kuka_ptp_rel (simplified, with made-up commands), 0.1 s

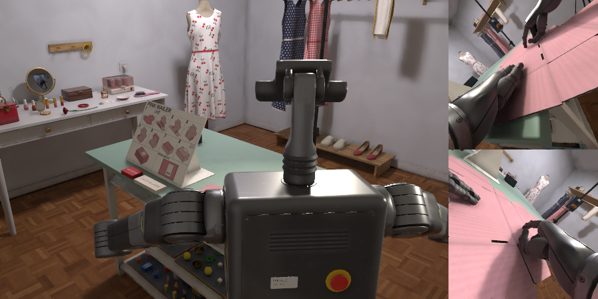R joints 50 51 -70 114 2 -50 71, 533 -157 785, 41 10 -91, 88 20 42, 0, tips 33 78 94, 29 110 121, 5 40 64, -10 38 59, -22 37 54. L joints 52 42 -81 119 1 -50 64, 451 41 753, 32 -19 -93, -79 49 -37, 30, tips 55 -104 75, 27 -143 97, 5 -153 102, -19 -144 98, -40 -123 85. Torso joints 228. Base. Camera -625 180 1516, 93 -5 -37, -5 -100 0

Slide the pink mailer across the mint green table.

L: GRIP(14.3)
SET_base({forward -13.3, left 20.0, turn_left -0.48})
